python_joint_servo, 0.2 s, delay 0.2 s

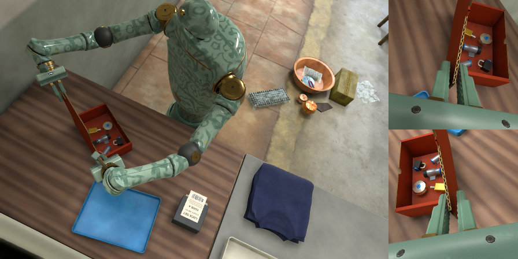R joints 78 21 -30 48 128 -119 -33, 653 -165 179, 0 77 -64, 100 1 1, 12. L joints 81 24 -42 49 134 -112 -35, 649 160 177, -2 -76 -65, -100 1 1, 12. Torso joints 262. Base. Camera 746 609 1226, -41 -30 -86, -80 58 18
right.servo_j([1.365, 0.368, -0.531, 0.839, 2.240, -2.068, -0.576])
right.gripper.move(0.012)
left.servo_j([1.405, 0.423, -0.725, 0.856, 2.343, -1.960, -0.611])
left.gripper.move(0.012)
torso.move(0.262)
base.move(0.000, 0.000, 0.000)

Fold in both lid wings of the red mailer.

right.servo_j([1.255, 0.447, -0.515, 1.095, 2.154, -1.917, -0.440])
right.gripper.move(0.003)
left.servo_j([1.313, 0.516, -0.710, 1.107, 2.237, -1.784, -0.490])
left.gripper.move(0.002)
